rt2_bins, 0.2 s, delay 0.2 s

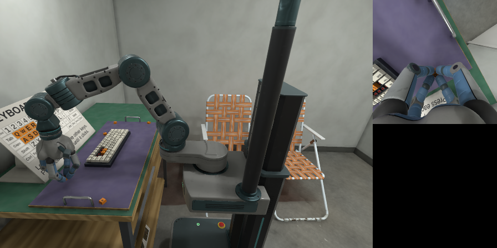R 599 153 61, 1 0 -100, 99 15 1, 11, tips 0 -15 158, 16 0 157, 0 16 157, -15 0 157. Base. Camera 161 675 529, 1 -90 -43, -100 -2 2

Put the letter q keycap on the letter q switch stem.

0 119 96 133 128 127 203 255 128 128 128 128 128 128 128 128 128 128 128 128 128 128 128
